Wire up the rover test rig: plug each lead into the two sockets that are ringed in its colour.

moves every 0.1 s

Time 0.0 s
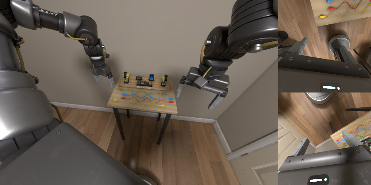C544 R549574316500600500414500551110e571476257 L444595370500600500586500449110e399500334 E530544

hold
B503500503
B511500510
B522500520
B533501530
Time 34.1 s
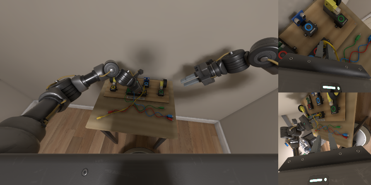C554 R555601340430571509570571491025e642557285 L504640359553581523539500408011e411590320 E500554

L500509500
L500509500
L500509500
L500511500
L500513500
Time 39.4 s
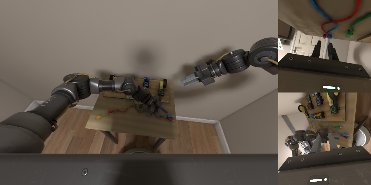C554 R555601340430571509570571491025e642557285 L538644313575557467540500592024e426586324 E500554

L504512501500488500500
L503514502500486500500
L501514501500490500500
L500510501
hold
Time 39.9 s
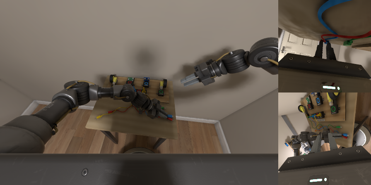C554 R555601340430571509570571491025e642557285 L539650314579557480524500597013e424594320 E500554

L501502500
hold
L500500499500500500487
hold
hold
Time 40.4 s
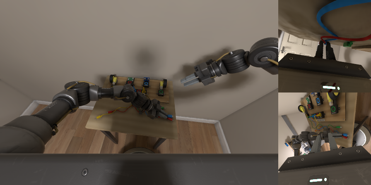C554 R555601340430571509570571491025e642557285 L539650314579557480524500597004e424594320 E500554

hold
L499500499
L499499497
L499499494500501500500
L498499492
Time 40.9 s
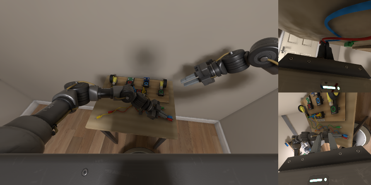C554 R555601340430571509570571491025e642557285 L539650313579557480525500597002e424594320 E500554

L498500491500501500500
L498501493500501500500
L499500495500501500522
hold
L500500500
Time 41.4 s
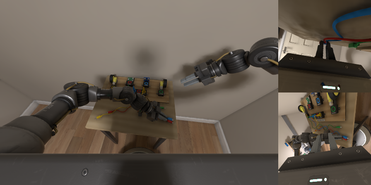C554 R555601340430571509570571491025e642557285 L538650310579557479526500597017e423595319 E500554

hold
hold
hold
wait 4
L498497500500498500489
L495495500500496500500
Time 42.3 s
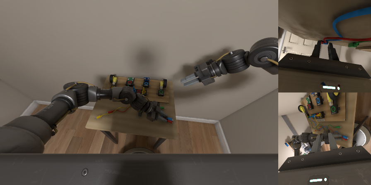C554 R555601340430571509570571491025e642557285 L538649310579558480524500597024e422595319 E500554

L490494500500491500500
L485495500500487500500
L484501499500488500500
L487507499500491500500
L493509500
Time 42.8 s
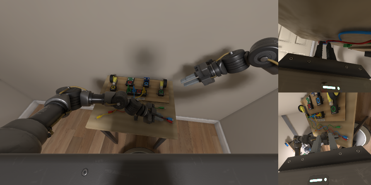C554 R555601340430571509570571491025e642557285 L532650310581558493508500600013e414599316 E500554

L497507500
L499504501
hold
hold
L500500499500500500487
hold
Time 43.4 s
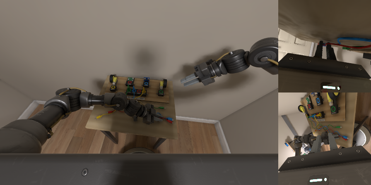C554 R555601340430571509570571491025e642557285 L531651310581558494508500600013e413600315 E500554

hold
hold
hold
hold
hold
L499498497
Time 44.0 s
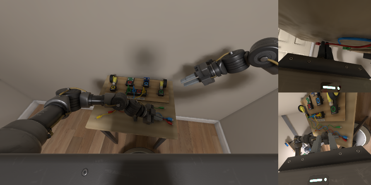C554 R555601340430571509570571491025e642557285 L531651310581558494508500600002e413600315 E500554

L499497494
L498498490
L497500487
L498501488
L499502492500500499522
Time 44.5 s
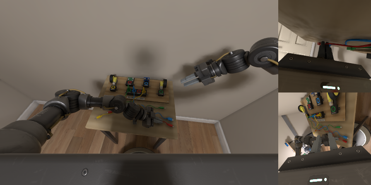C554 R555601340430571509570571491025e642557285 L530651305581558494507500600002e412601313 E500554

hold
L499501499500500500500
hold
hold
hold
L505500499500505500500
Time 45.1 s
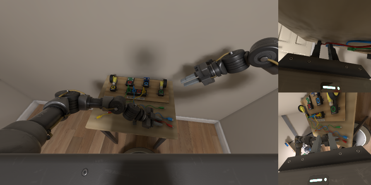C554 R555601340430571509570571491025e642557285 L530651304582558494507500600024e411602313 E500554

L510499497500511501500
L517499494500521501500
L520500492500528500500
L521501491500524500500
L520501491500514500500
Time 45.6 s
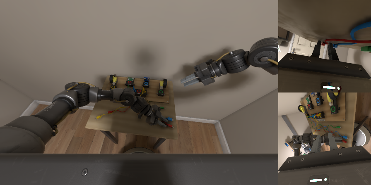C554 R555601340430571509570571491025e641557285 L538651302575558468540500592024e425594320 E500554

L516501492500506500500
L511501494500502500476
hold
L503501498
hold
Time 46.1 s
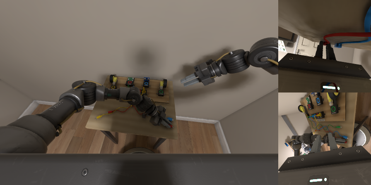C554 R555601340430571509570571491025e642557285 L543651299573558463545500589011e432594320 E500554

hold
hold
L498495501500499500500
L495486503498496502500
L490473509491487508500
L485463513482478514500
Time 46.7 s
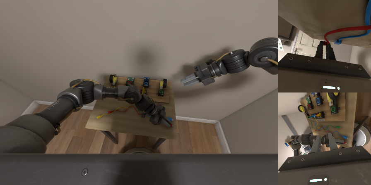C554 R555601340430571509570571491025e641557285 L541646301573559466538506592011e429591321 E500554

L481458517475467518500
L479458519471460520500e483474511
L479462520469455520500
L479465521469453519500
L480468521469451516500
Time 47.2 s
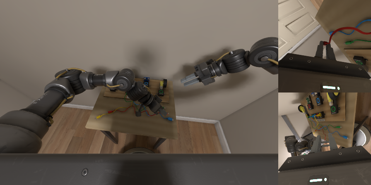C554 R555600340430571509570571491025e642557285 L531626310569570484466552578011e422579326 E500554

L480471521470451513500
L479474522471449511500
L478476523472448509500
L477479524473447507500
L477481524474447504500e496470505
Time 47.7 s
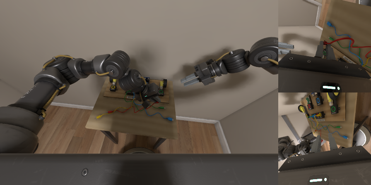C554 R555600340430571509570571491025e642557285 L520613321561579504421561493011e419566330 E500554

L476485526476446502500e494463505
L474488528477445499500e491461503
L473493530478444497500e490463502
L473498530480444494500e491475501
L473506532482444492500e493479500
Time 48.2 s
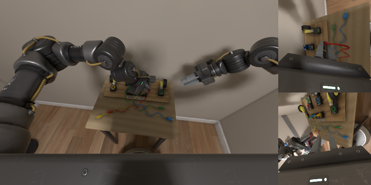C554 R555600340430571509570571491025e642557285 L507608336548584525471542414011e415549331 E500554

L475513532483444490500e495492500
L477521533485444487500e497506499
L479530531487444485500e500520500
L483537530489446484500
L488541528491450483500
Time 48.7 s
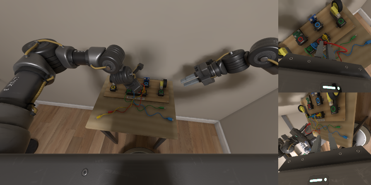C554 R555600340430571509570571491025e642557285 L496620352533584544563515424011e414554331 E500554

L494541522495462486500
L498538516497475491500
L501528511499487495500
L501518507e499519496
L501508503e498512497
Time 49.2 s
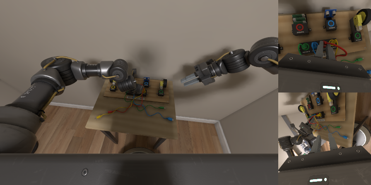C554 R555600340430571509570571491025e642557285 L495636360526582551589500455011e416569329 E500554

L500503500
hold
hold
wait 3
L500501500
L501503500
